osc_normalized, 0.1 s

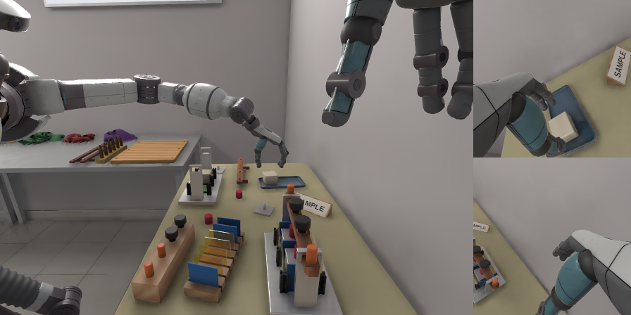R 680 -612 430, 0 0 -100, 100 0 0, 119, tips 21 -14 152, 30 130 154, 6 130 155. L 942 93 90, -1 0 -100, -96 26 1, 72, tips 21 -12 153, 34 -104 155, 9 -104 154. Base. Camera 446 -784 461, 35 88 -32, 93 -37 -2

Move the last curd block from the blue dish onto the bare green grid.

[0.000, 0.000, 0.000, 0.000, 0.000, 0.000, -1.00, 0.000, 0.000, 0.000, 0.000, 0.000, 0.000, 0.000, 0.000, 0.000, 0.007, -0.001, -0.007, 0.000, 0.000, 0.000, -0.21, 0.000, 0.000, 0.000, 0.000, 0.000, 0.000, 0.000, 0.000, 0.000, 0.000, 0.000, 0.000]
